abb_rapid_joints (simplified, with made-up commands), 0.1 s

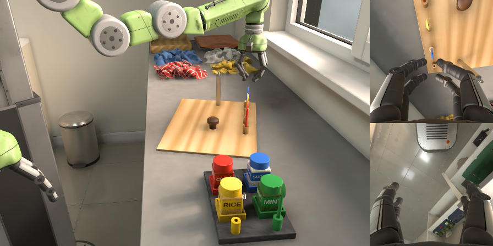R joints -23 -43 96 65 75 -165 8, 383 -67 138, 0 0 -100, 0 100 0, 126, tips 18 -74 147, 18 74 147, -18 74 147, -18 -74 147. L joints 73 40 47 16 46 -129 1, 248 760 151, 0 0 -100, -88 -47 0, 18, tips 18 17 147, 18 -17 146, -18 -17 147, -18 17 146. Torso joints 734. Base. Camera 900 -95 508, -68 57 -46, 65 76 -2
T_ROB_R: MoveAbsJ [-23.1,-42.9,96.2,65.0,75.3,-165.0,8.3], v10, fine, tool0;
T_ROB_R: g_MoveTo 126.1;
T_ROB_R: Set_thumb [18.4,-73.8,146.7];
T_ROB_R: Set_index [18.4,73.7,146.7];
T_ROB_R: Set_middle [-18.4,73.7,146.7];
T_ROB_R: Set_ring [-18.4,-73.6,146.7];
T_ROB_L: MoveAbsJ [73.4,40.1,47.1,15.9,46.2,-128.8,1.2], v10, fine, tool0;
T_ROB_L: g_MoveTo 18.3;
T_ROB_L: Set_thumb [18.3,17.3,146.8];
T_ROB_L: Set_index [18.4,-17.0,146.4];
T_ROB_L: Set_middle [-18.4,-16.6,146.7];
T_ROB_L: Set_ring [-18.4,16.5,146.5];
Set_torso [734.5];
Set_base [0.0,0.0,0.0];

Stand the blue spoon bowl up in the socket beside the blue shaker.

T_ROB_R: MoveAbsJ [-23.1,-42.8,96.2,64.9,75.3,-165.0,8.3], v10, fine, tool0;
T_ROB_L: MoveAbsJ [73.3,39.0,44.9,17.3,44.4,-126.0,-0.6], v150, fine, tool0;
T_ROB_L: g_MoveTo 18.4;
T_ROB_L: Set_thumb [18.3,17.7,146.6];
T_ROB_L: Set_index [18.4,-17.6,146.7];
T_ROB_L: Set_middle [-18.4,-16.4,146.6];
T_ROB_L: Set_ring [-18.4,16.4,146.4];
Set_base [-0.1,0.1,0.0];
